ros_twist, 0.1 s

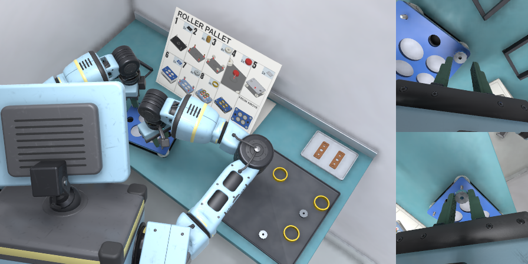R 452 -139 94, 0 0 -100, -66 75 0, 24. L 614 -17 73, 1 0 -100, 99 14 1, 36. Base. Camera -142 -366 1231, 49 9 -87, 14 -99 -2

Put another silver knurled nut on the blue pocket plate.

right_twist: {linear: {x: 0.000, y: 0.000, z: 0.000}, angular: {x: 0.00, y: 0.00, z: 0.00}}
right_gripper: {position: 0.000}
left_twist: {linear: {x: -0.013, y: 0.005, z: -0.009}, angular: {x: 0.00, y: 0.00, z: 0.09}}
left_gripper: {position: 0.036}
cmd_vel: {linear: {x: 0.000, y: 0.000}, angular: {z: 0.00}}
